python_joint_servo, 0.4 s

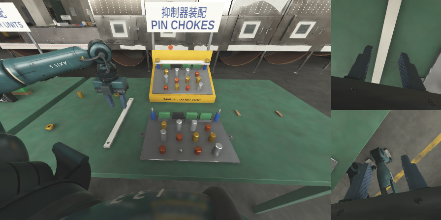R joints 138 70 -105 113 -63 112 63, 341 -331 1054, 0 0 -100, -30 -96 0, 50. L joints 120 77 -108 115 -80 98 56, 377 366 928, 1 1 -100, 33 -94 -1, 44. Torso joints 280. Base. Head 23 40. Camera 108 33 1218, 71 30 -64, 39 -92 0
right.servo_j([2.405, 1.228, -1.828, 1.968, -1.096, 1.952, 1.097])
right.gripper.move(0.050)
left.servo_j([2.101, 1.350, -1.893, 2.006, -1.401, 1.705, 0.984])
left.gripper.move(0.044)
torso.move(0.280)
base.move(0.000, 0.000, 0.000)
head.move(0.398, 0.699)

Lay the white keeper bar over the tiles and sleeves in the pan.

left.servo_j([2.093, 1.356, -1.896, 2.005, -1.407, 1.700, 0.978])
